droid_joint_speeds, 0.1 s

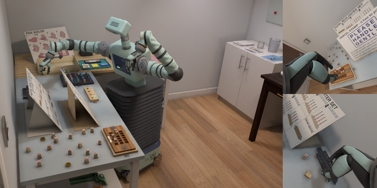R joints 72 77 -40 105 93 -89 70, 601 -294 153, 0 0 -100, 100 3 0, 15, tips 12 20 105, 12 58 105, 6 36 62. L joints 29 98 43 110 -132 134 162, 400 400 362, 1 0 -100, -100 0 -1, 10, tips 13 -23 105, 13 -56 106, 6 -36 62. Torso joints 141. Base. Camera 1427 1553 970, -63 -64 -44, -73 68 5

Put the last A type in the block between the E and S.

[-0.02, -0.01, 0.01, -0.05, 0.14, 0.05, -0.12, 0.81, 0.000, 0.000, 0.000, 0.000, 0.000, 0.000, 0.000, 0.000, 0.000, 0.00, 0.00, -0.01, 0.00, 0.00, 0.00, 0.00, 0.87, 0.000, 0.000, 0.000, 0.000, 0.000, 0.000, 0.000, 0.000, 0.000, 0.000, 0.000, 0.000, 0.00]
